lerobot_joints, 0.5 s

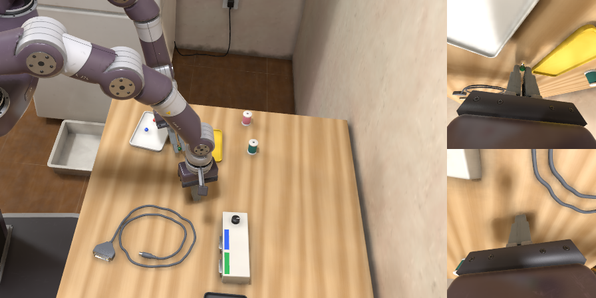R joints -4 76 26 44 3 33 -103, 544 -151 801, 1 3 -100, -97 -25 -1, 0. L joints -10 67 35 65 -73 -27 7, 500 12 812, 25 -49 -84, 96 22 15, 11. Torso joints 838. Camera 444 -1067 1974, 12 67 -73, 99 -7 9
{"right_j1.pos": -3.8, "right_j2.pos": 76.1, "right_j3.pos": 26.1, "right_j4.pos": 44.1, "right_j5.pos": 2.8, "right_j6.pos": 33.0, "right_j7.pos": -103.0, "right_grip.pos": 0, "left_j1.pos": -10.1, "left_j2.pos": 66.9, "left_j3.pos": 34.9, "left_j4.pos": 65.2, "left_j5.pos": -73.0, "left_j6.pos": -27.0, "left_j7.pos": 6.5, "left_grip.pos": 11, "t1.pos": 838.3}

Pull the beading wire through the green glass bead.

{"right_j1.pos": -4.8, "right_j2.pos": 77.2, "right_j3.pos": 25.7, "right_j4.pos": 43.5, "right_j5.pos": -0.9, "right_j6.pos": 33.0, "right_j7.pos": -99.9, "right_grip.pos": 0, "left_j1.pos": -8.5, "left_j2.pos": 74.3, "left_j3.pos": 23.5, "left_j4.pos": 67.3, "left_j5.pos": -88.3, "left_j6.pos": -29.0, "left_j7.pos": 25.8, "left_grip.pos": 0, "t1.pos": 838.3}
